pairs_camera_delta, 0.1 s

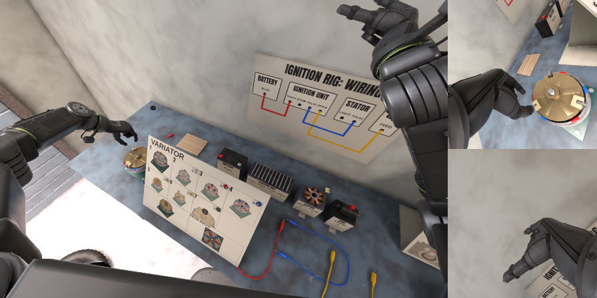R 239 -249 305, -51 -77 39, 86 -43 29, 60, tips 13 -11 103, 13 88 104, 5 37 62, -8 34 55, -18 33 50. L -388 -31 735, 1 60 80, -87 40 -30, 16, tips 13 -19 104, 13 -59 106, 5 -36 62, -8 -34 56, -18 -33 50. Base. Camera 691, 0 -62 -78

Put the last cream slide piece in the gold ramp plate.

R: position x=+0 y=-18 z=-24 rotation rx=+0.0 ry=-0.1 rz=+0.1 grip=-1 thumb thumb_x=+0 thumb_y=+0 thumb_z=+0 index index_x=+0 index_y=+1 index_z=+0 middle middle_x=+0 middle_y=+0 middle_z=+0 ring ring_x=+0 ring_y=+0 ring_z=+0 little little_x=+0 little_y=+0 little_z=+0 | L: position x=+0 y=-19 z=-23 grip=+1 thumb thumb_x=+0 thumb_y=+0 thumb_z=+0 index index_x=+0 index_y=+0 index_z=+0 middle middle_x=+0 middle_y=+0 middle_z=+0 ring ring_x=+0 ring_y=+0 ring_z=+0 little little_x=+0 little_y=+0 little_z=+0 | base forward=+0 left=+0 turn_left=+0.0
